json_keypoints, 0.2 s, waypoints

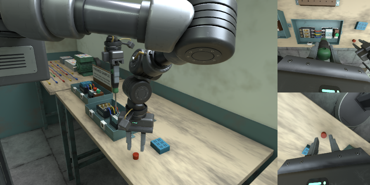R 349 -292 870, 0 0 -100, -76 65 0, 34. L 388 -52 1040, 2 0 -100, -14 -99 0, 34. Camera 73 -736 1272, 50 78 -36, 85 -53 2
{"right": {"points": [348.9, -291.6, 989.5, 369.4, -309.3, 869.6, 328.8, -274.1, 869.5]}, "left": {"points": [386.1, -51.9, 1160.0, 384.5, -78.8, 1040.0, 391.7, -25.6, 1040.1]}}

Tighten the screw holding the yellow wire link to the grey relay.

{"right": {"points": [349.6, -291.0, 989.6, 370.1, -308.9, 869.6, 329.3, -273.8, 869.5]}, "left": {"points": [387.9, -53.8, 1163.8, 394.7, -60.8, 1043.7, 382.1, -44.7, 1043.8]}}
